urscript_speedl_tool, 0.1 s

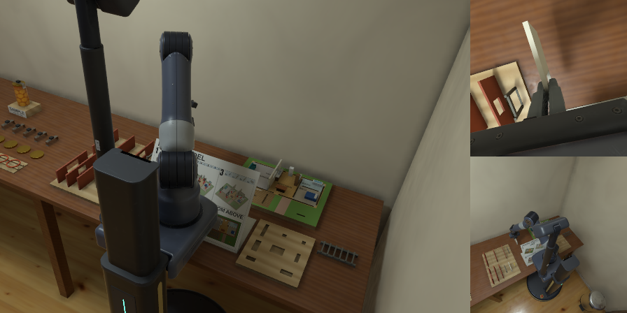R -156 915 1405, 7 99 16, 91 0 -41, 6. Base. Camera 1062, 5 57 82, 100 -8 0

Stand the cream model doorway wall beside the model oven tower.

speedl(in_tool([0.043, 0.235, 0.013, 0.00, 0.00, 0.00]), a=5)
rq_move(254)
set_base([0.000, 0.000, 0.00])
